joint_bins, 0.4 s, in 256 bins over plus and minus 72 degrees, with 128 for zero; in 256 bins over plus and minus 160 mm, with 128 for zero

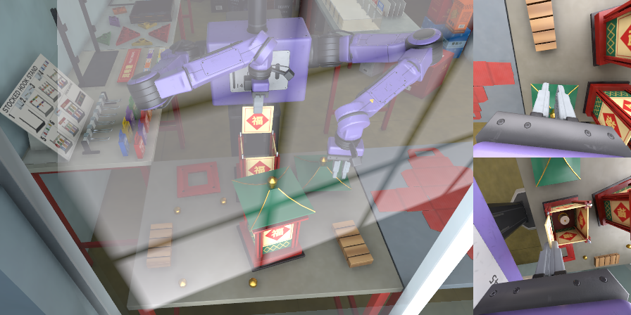R joints 100 21 106 129 -26 -126 -115, 252 -14 296, 0 -4 -100, 100 1 0, 2. L joints 121 55 56 118 -52 -90 -108, 445 219 182, 0 0 -100, -18 -98 0, 16. Torso joints 774. Base. Camera 1175 -92 971, -72 0 -69, 4 100 -4

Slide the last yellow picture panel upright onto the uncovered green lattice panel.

125 129 127 130 124 129 127 0 128 128 128 128 128 128 128 43 128 128 128 128
